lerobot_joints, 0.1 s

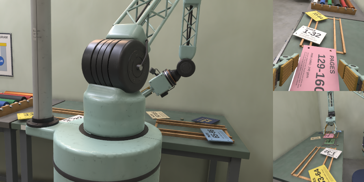R joints 14 42 138 -113 -53 0, 481 145 109, -13 79 -60, 99 16 0, 104. Torso joints 164. Base. Camera -526 -260 369, 93 33 -17, 34 -94 5
{"j1.pos": 13.8, "j2.pos": 42.2, "j3.pos": 138.4, "j4.pos": -113.0, "j5.pos": -52.9, "j6.pos": -0.4, "grip.pos": 59, "t1.pos": 163.6, "forward.pos": 0.0, "left.pos": 0.0, "turn_left.pos": 0.0}

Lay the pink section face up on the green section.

{"j1.pos": 14.3, "j2.pos": 44.0, "j3.pos": 138.1, "j4.pos": -112.3, "j5.pos": -51.4, "j6.pos": -2.3, "grip.pos": 53, "t1.pos": 163.7, "forward.pos": 0.0, "left.pos": 0.2, "turn_left.pos": 0.0}
